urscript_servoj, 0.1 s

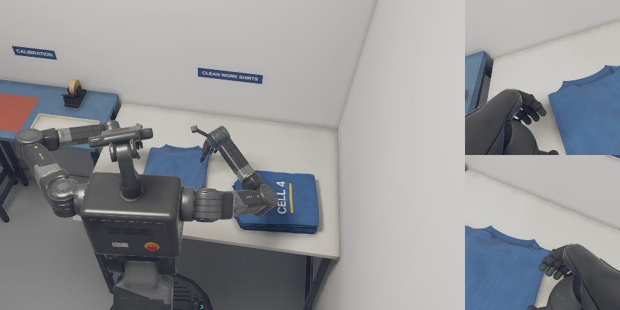R joints 37 39 -37 105 46 -80 55, 488 -176 921, -16 35 -92, 97 -12 -21, 55, tips 15 12 124, 21 82 125, 4 82 125, -13 83 122, -28 85 110. L joints 82 43 -99 104 57 -54 85, 490 108 921, -16 -33 -93, -98 -8 19, 55, tips 15 -12 125, 21 -82 125, 4 -82 126, -13 -83 122, -28 -85 109. Torso joints 350. Base. Camera -812 -291 2444, 65 -1 -76, 3 -100 4
servoj([0.6526, 0.6797, -0.6429, 1.8298, 0.7959, -1.4048, 0.9597]) # right
rq_move(108) # right
set_thumb([0.015, 0.012, 0.124]) # right
set_index([0.021, 0.082, 0.125]) # right
set_middle([0.004, 0.082, 0.125]) # right
set_ring([-0.013, 0.083, 0.122]) # right
set_little([-0.028, 0.085, 0.110]) # right
servoj([1.4268, 0.7476, -1.7259, 1.8161, 0.9954, -0.9457, 1.4801]) # left
rq_move(108) # left
set_thumb([0.015, -0.012, 0.125]) # left
set_index([0.021, -0.082, 0.125]) # left
set_middle([0.004, -0.082, 0.126]) # left
set_ring([-0.013, -0.083, 0.122]) # left
set_little([-0.028, -0.085, 0.109]) # left
set_torso([0.350])
set_base([0.000, 0.000, 0.0000])

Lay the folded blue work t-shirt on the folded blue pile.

servoj([0.7026, 0.6109, -0.6593, 1.7307, 0.7459, -1.4973, 1.0790]) # right
set_thumb([0.015, 0.011, 0.124]) # right
servoj([1.4248, 0.6604, -1.7111, 1.6976, 1.0773, -1.0396, 1.5471]) # left
rq_move(107) # left
set_ring([-0.013, -0.082, 0.122]) # left
set_base([0.000, 0.000, -0.0001])
